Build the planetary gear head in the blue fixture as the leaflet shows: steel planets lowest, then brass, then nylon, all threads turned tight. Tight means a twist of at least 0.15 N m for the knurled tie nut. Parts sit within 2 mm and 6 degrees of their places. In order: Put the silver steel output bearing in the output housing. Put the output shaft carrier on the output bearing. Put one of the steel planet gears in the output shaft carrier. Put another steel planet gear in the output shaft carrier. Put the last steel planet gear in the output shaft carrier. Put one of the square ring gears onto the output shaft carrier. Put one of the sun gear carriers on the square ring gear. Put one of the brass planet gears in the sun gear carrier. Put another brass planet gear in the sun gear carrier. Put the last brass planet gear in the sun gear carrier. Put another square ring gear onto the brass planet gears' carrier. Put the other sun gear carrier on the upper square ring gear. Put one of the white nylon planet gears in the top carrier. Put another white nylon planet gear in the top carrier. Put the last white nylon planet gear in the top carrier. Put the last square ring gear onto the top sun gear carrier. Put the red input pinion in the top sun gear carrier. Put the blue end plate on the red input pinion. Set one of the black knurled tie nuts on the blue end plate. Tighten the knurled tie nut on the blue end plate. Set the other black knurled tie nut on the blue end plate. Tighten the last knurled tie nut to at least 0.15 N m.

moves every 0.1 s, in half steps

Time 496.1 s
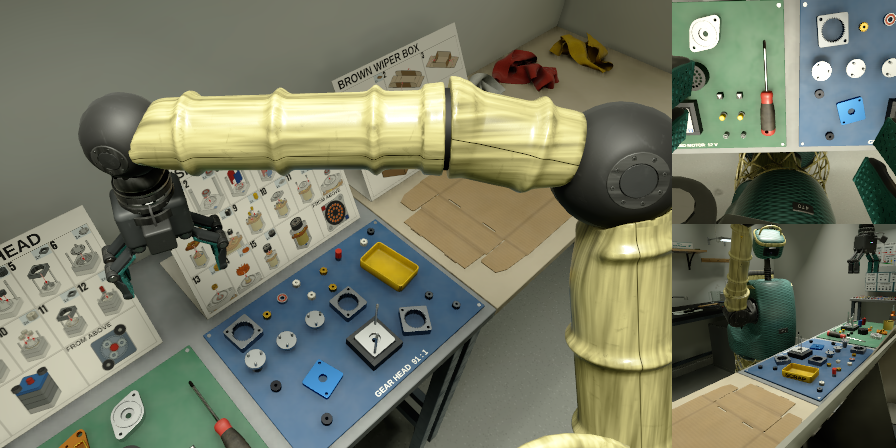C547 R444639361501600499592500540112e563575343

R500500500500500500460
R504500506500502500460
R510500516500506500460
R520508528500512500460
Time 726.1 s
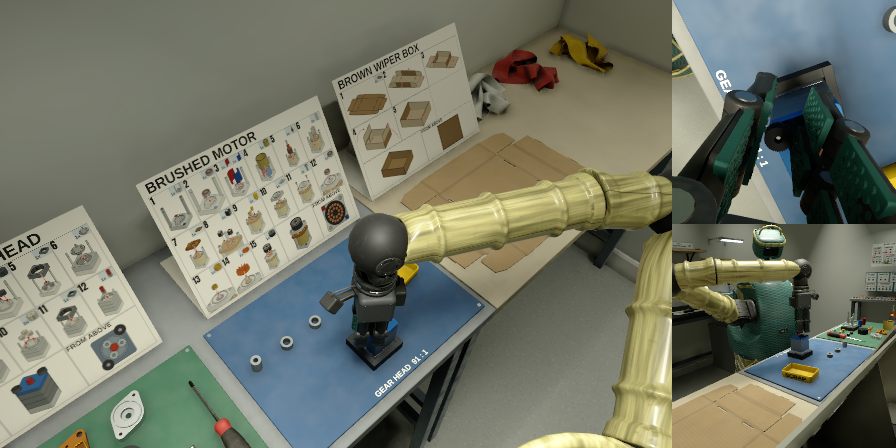C547 R514691368500600500491500600024e633635391

R500490498500492500500
R500492492500456498500
R502496488500418498500e496522512
R506500486500398500500e498538516
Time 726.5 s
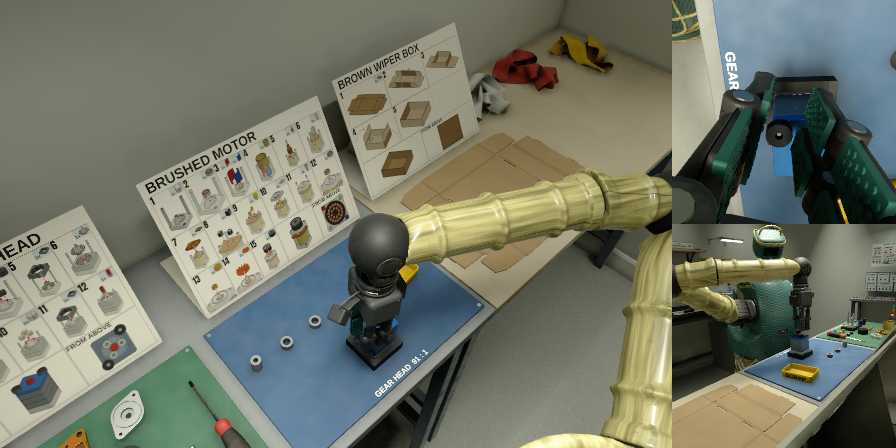C547 R514690367500600500452500588024e632637392

R510500488500392500500e502540516
R514500488502390500500e504536512
R514500490502392500500e506536510
R514502494500394498500e506534510
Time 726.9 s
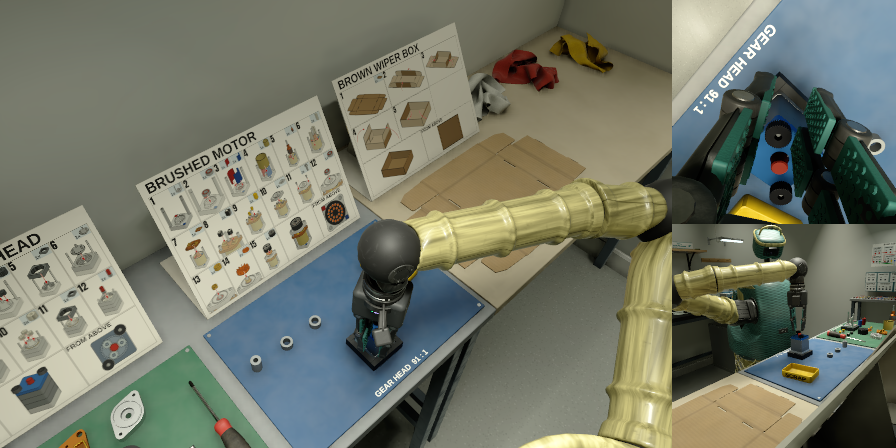C547 R517690364499600500404499526024e633645395

R514500498500394498500e506534510
R514500502500394498500e508536510
R516502504500396500500e508538506
R514504506500406500500e508536506
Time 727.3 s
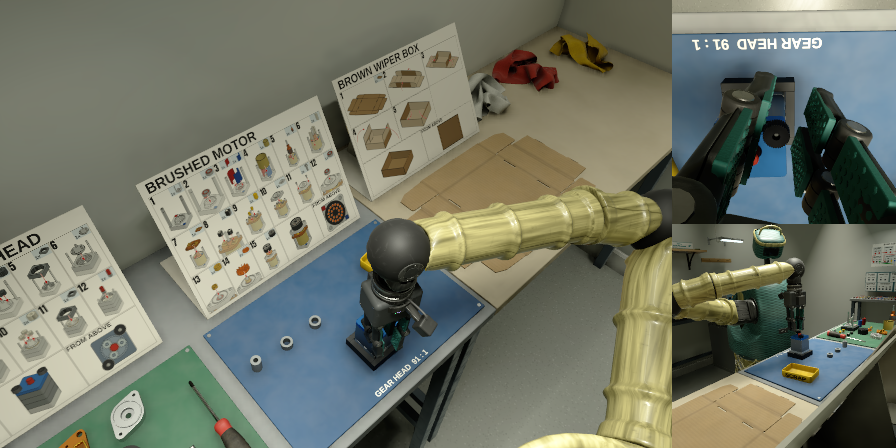C547 R521690365499600500412500452024e635653396

R508506504500432500500e504524504
R504508502500458498500e500516504
R500506500502482498500
hold
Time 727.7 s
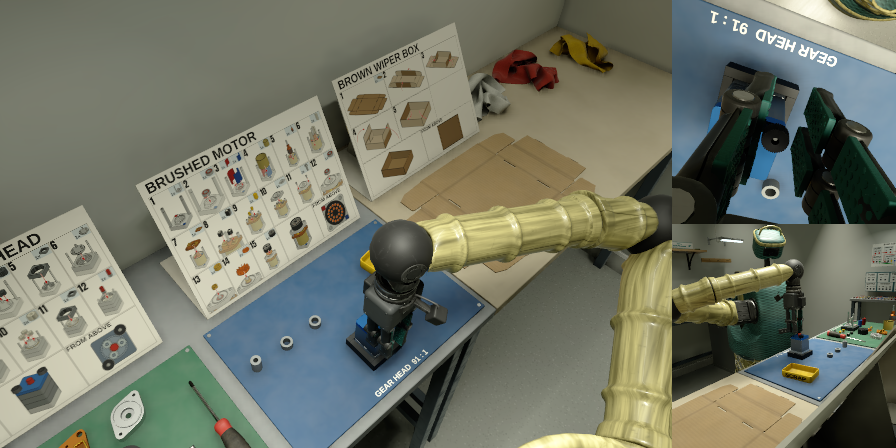C547 R522691366500600500429500430024e635657397

R500500500500500500500
hold
hold
R498500500500500500489
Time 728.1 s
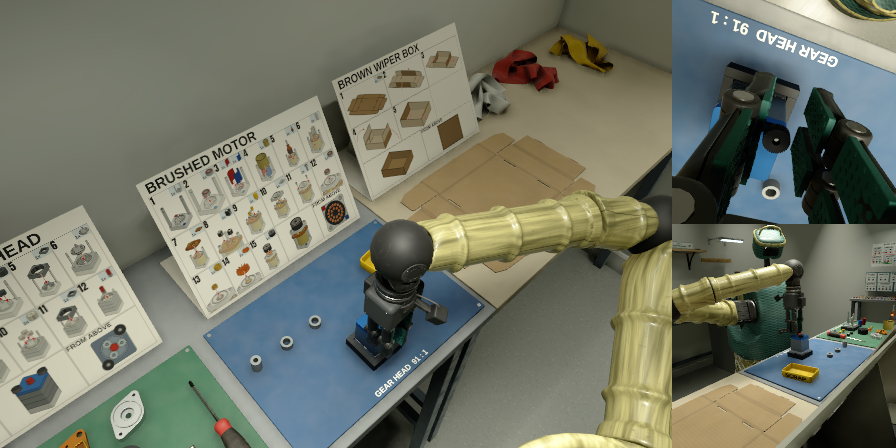C547 R522692366500600500429500430024e636657397

hold
hold
hold
R498500498500512500500
R492500494500550500500
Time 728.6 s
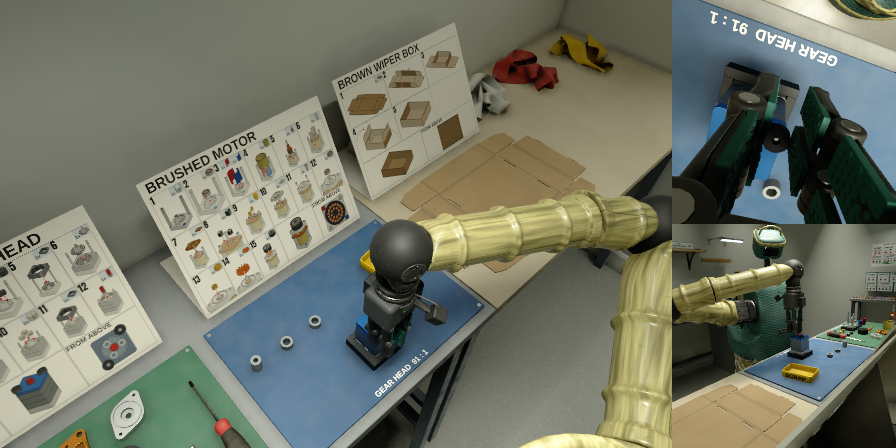C547 R522692366500600500426500432019e635656397

R488500492500586500500e494472496
R486500492500600502500e492470494
R484500496500602502500e492468494
R484498500498604502500e492464490
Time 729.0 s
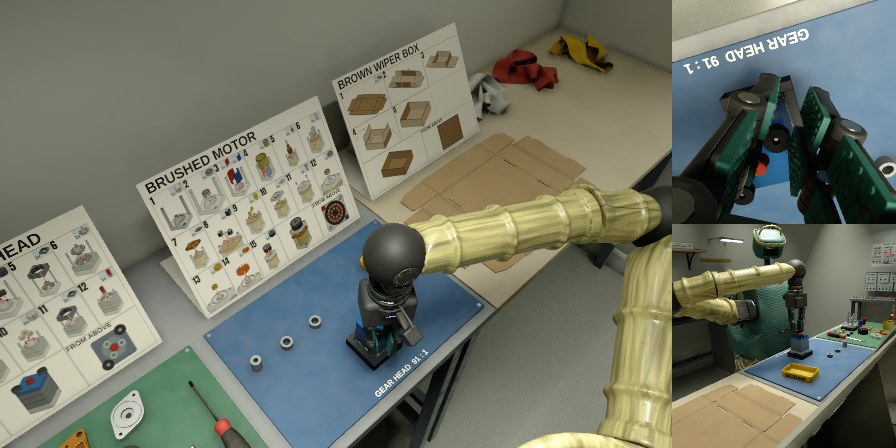C547 R519692364500600501400500494019e634649396

R484498502498606502500e492466490
R484500506500606500500e492468492
R486500508500608500500e492466490
R488500512500610500500e496466488
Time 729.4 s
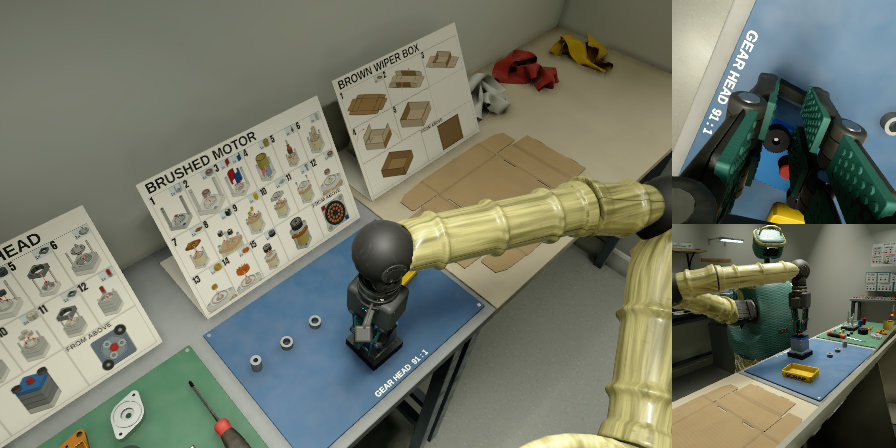C547 R515692366500600500426500567019e632642394

R492498514500610502500e500468486
R494498512500596502500e502472486
R498500510500568500500e502480490
R500500504502538500510e500488494
